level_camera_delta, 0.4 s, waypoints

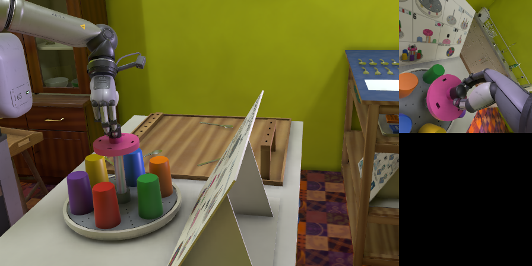R -205 334 897, -1 100 0, 9 0 -100, 24, tips 11 19 105, 20 56 106, 5 54 104, -9 36 47. Base. Camera 1336, -2 37 93, 100 4 0

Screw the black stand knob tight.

R501500499501417500513t501494500i500507500m500509501r500499504 B500500500
